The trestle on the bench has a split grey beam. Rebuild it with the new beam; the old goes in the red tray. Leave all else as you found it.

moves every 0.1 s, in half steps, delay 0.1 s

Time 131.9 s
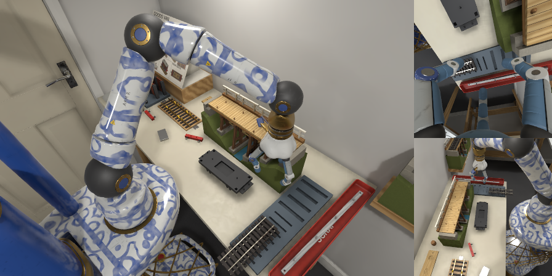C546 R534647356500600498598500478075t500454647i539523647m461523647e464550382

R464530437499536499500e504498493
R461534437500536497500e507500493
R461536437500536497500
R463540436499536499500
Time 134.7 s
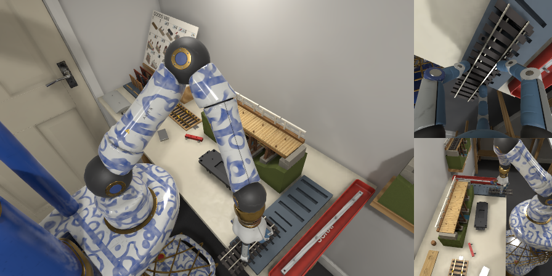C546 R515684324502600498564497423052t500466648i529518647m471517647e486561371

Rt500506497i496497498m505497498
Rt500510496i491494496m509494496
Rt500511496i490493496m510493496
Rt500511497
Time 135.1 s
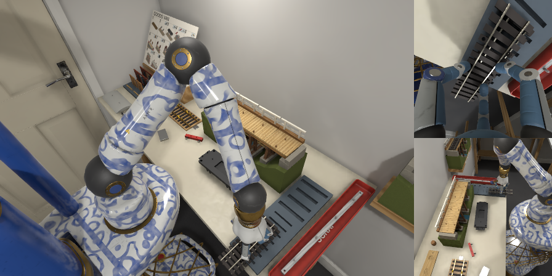C546 R515684324502600498564497423047t500466646i524518645m476518645e486561371

hold
hold
R500490500
R500474503
R500446508500498500500
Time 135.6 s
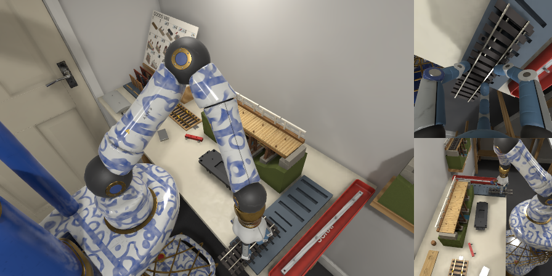C546 R515683324502600498564497423044t500466647i522517645m478517644e484559372

R498422518500494500500e442462523
R498414538500486500500e425458532
R498414558500478500500e415456530
R499424574500472500500
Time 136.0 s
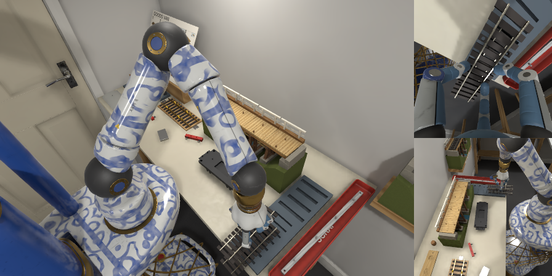C546 R515669329503600498568497427044t500466647i522517645m478517644e473552376

R499436585499468501500
R499444593499464501500
R497452598500462500500
R497460600500462500500
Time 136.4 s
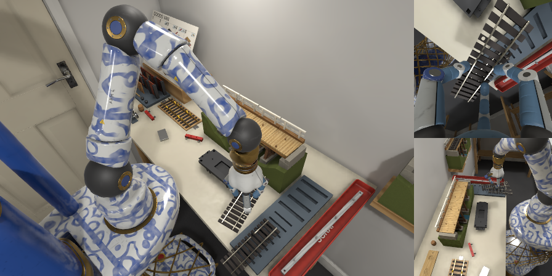C546 R514652349504600498586496449044t500466647i522517645m478517644e450544381

R497466600501462501500
R499470602501462501500e460498511
R499474599500464500500e467502512
R497476600500462500500e474502511
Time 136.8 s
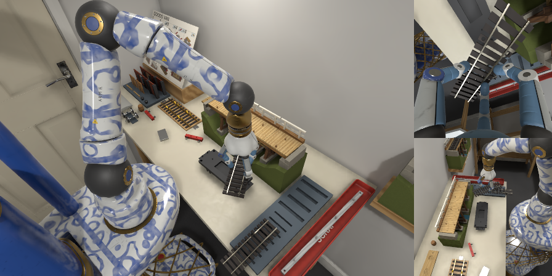C546 R514645372504600499597496475044t500466647i522517645m478517644e440543383

R497478598503462500500e481504510
R499482596503462500500
R499484599501462501500
R497484600500462500500
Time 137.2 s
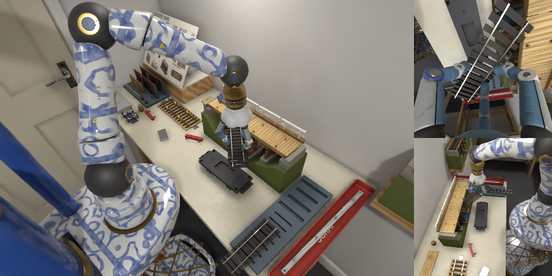C546 R513641394504600500600496505044t500466647i522517645m478517644e437544386

R499484599501464499500
R497488598503464500500
R499492599501462501500
R500496598500462500500
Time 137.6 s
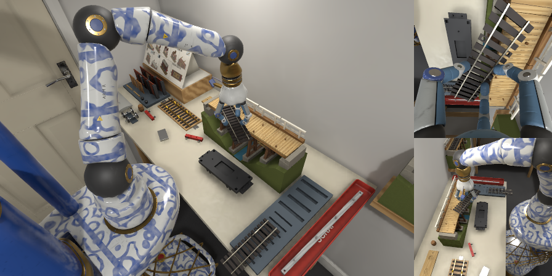C546 R512638416504600501594496533044t500466647i522517645m478517644e438548392

R499502596501462499500e511530537
R497514592503464500500e512534541
R500528581503470500500
R502532551501482499500
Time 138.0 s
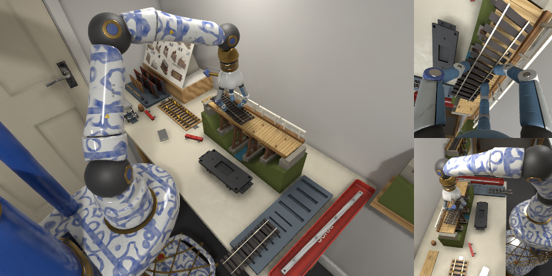C546 R512639434503600501583497555044t500466647i522517645m478517644e440554399

R501528521501492499500
R499516504
hold
hold
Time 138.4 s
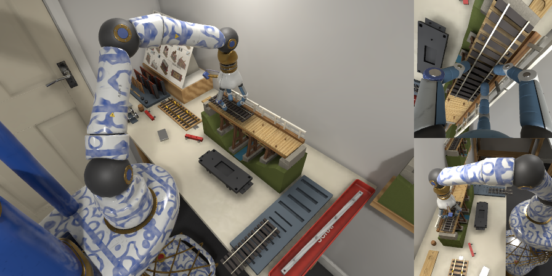C546 R511645442503600502578496562044t500466647i522517645m478517644e441558403

R501498499
hold
R499502499500500503500
R497506497499500504500
R499508499
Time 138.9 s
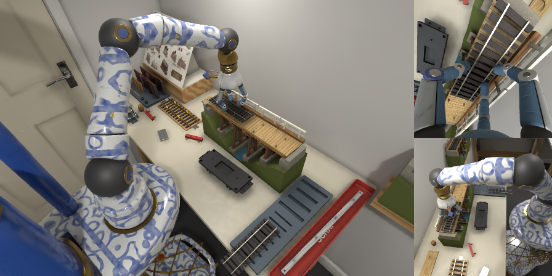C546 R511645441502600502578497562044t500466647i522517645m478517644e442558403

R500508500
R501508499
R501510499
R500510500
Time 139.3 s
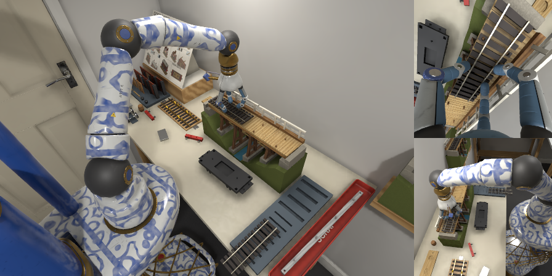C546 R511647441501600502578498562044t500466647i522517645m478517644e443559403

R500508500
hold
hold
Rt500509497i498495499m502495499
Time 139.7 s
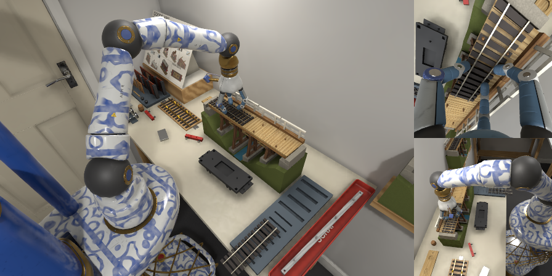C546 R511648441501600502578498562044t500466647i522517645m478517644e443559404

Rt500501499i506499501m494500501
R499500499t500492500i514504502m486504502
R499498499t500489500i517506502m483506502
R500496500t500488500i516506501m485506501
R500494500t500494500i508504500m492503500
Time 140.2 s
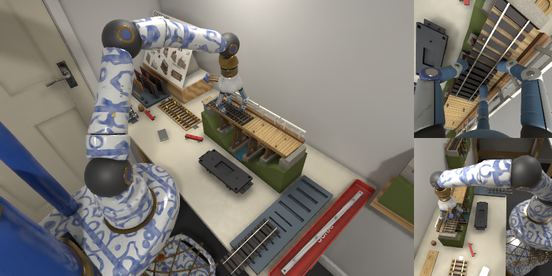C546 R511648441501600502578498562068t500457646i535521647m464521646e443559403

R500478500t500498500i503501500m497501500
R500460497i499500500m501500500
R502460482500506500500t500501500m501500500
R502470462500514500500
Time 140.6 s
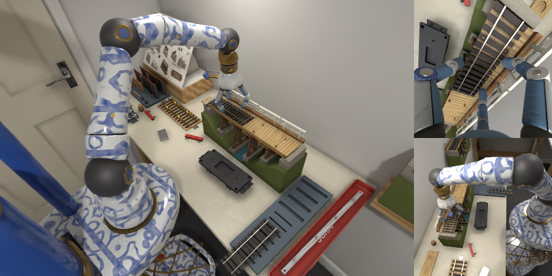C546 R511644441502600502578498562077t500454646i540523646m460523646e442557402

R502484436500524500500
R504496415500532500500e485474473
R503506405500536500500e486478474
R503514402500536500500
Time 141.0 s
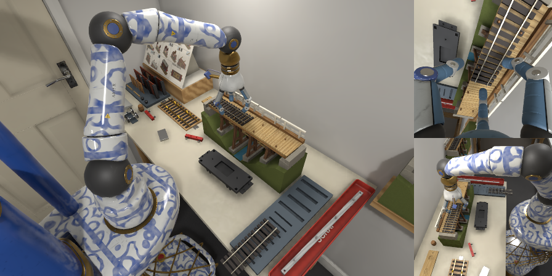C546 R512640425502600502589497545076t500454646i540523647m460523646e439550394

R504516401497536500500
R505518402497536500500
R504520404499536499500
R503520402499538499500
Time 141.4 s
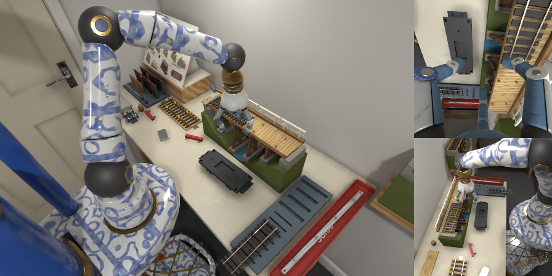C546 R513644403503600501598497519076t500454646i540523647m460523646e439546388

R504522404499536501500e511496492
R504524404499536501500e516500496
R504524404497536500500
R504524404499536499500
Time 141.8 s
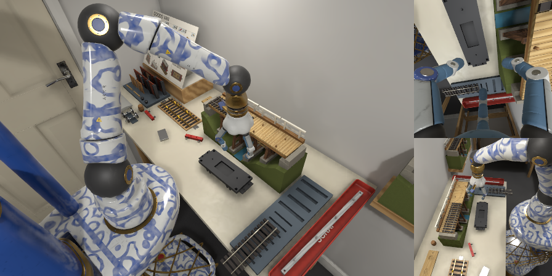C546 R514648385503600500600497494076t500454646i540523647m460523646e441545386

R504526404499536499500
R504526404497536500500
R504528404497536500500
R504532404500536500500e555514494
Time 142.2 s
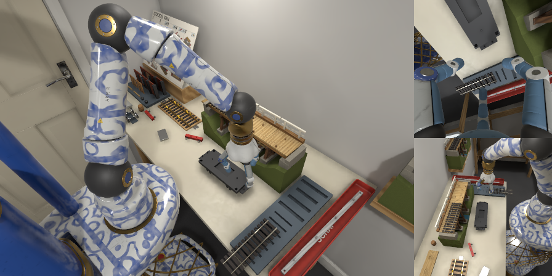C546 R515654363503600499594497466076t500454646i540523647m460523646e449545384

R503534402500536500500
R504536404499536499500
R504542407499536499500
R504546410499534499500
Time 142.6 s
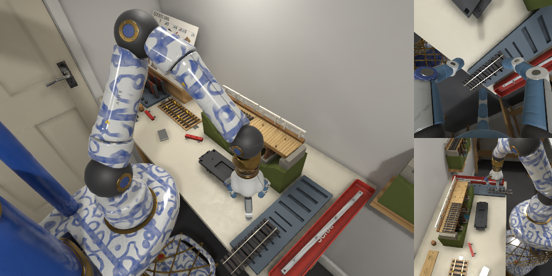C546 R516663339503600499579497439076t500454646i540523647m460523646e467550379

R504552421497528500500
R502554436497522500500e567538477
R500546460499514499500e548532484
R499532484499506499500
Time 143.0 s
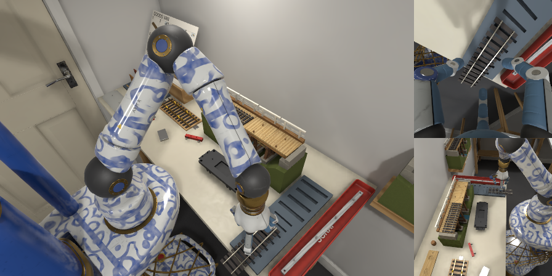C546 R517675323502600497565496424076t500454646i540523647m460523646e481558374

R499516496500502500500
R500504500
hold
hold
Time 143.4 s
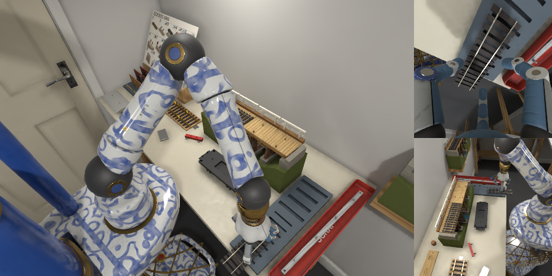C546 R517678322502600497564496423076t500454646i540523647m460523646e483559373

hold
hold
R501508501
R503520503
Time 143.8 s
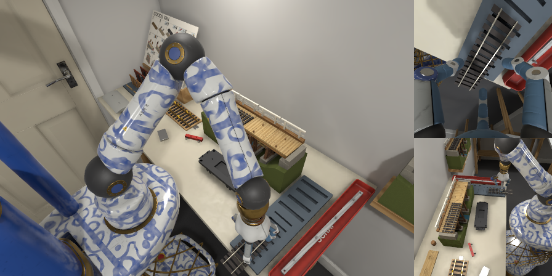C546 R517678322502600497564496423076t500454646i540523647m460523646e483559373

R503532503
R501538501
R500530500
R499520499
